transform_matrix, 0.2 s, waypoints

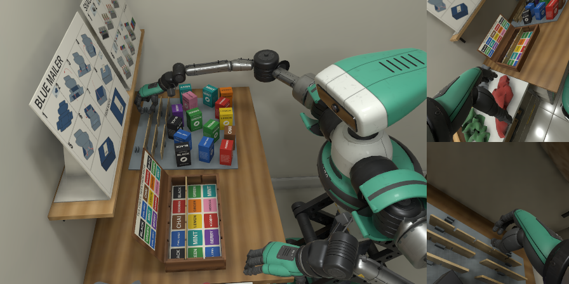R 680 -531 114, 23 -3 -97, 96 -13 23, 15, tips 15 32 125, 23 62 125, 6 62 125, -10 40 66, -21 39 60. L 375 300 247, 0 -1 -100, -77 64 -1, 96, tips 15 12 123, 21 -106 124, 4 -106 125, -13 -107 122, -28 -104 102. Base. Camera 571 683 1026, -10 -73 -68, -99 14 -1
right matrix: 0.134 0.963 0.232 0.680 0.991 -0.131 -0.025 -0.531 0.006 0.234 -0.972 0.114; gripper: 0.015; thumb: 0.015 0.032 0.125; index: 0.023 0.062 0.125; middle: 0.006 0.062 0.125; ring: -0.010 0.040 0.066; little: -0.021 0.039 0.060
left matrix: -0.644 -0.765 0.002 0.375 -0.765 0.644 -0.006 0.300 0.004 -0.005 -1.000 0.247; gripper: 0.096; thumb: 0.015 0.012 0.123; index: 0.021 -0.106 0.124; middle: 0.004 -0.106 0.125; ring: -0.013 -0.107 0.122; little: -0.028 -0.104 0.102
base: 0.000 0.000 0.000

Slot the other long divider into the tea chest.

right matrix: 0.134 0.965 0.224 0.678 0.991 -0.132 -0.024 -0.532 0.006 0.225 -0.974 0.095; ring: -0.010 0.041 0.066
left matrix: -0.644 -0.765 0.002 0.375 -0.765 0.644 -0.006 0.299 0.004 -0.005 -1.000 0.247
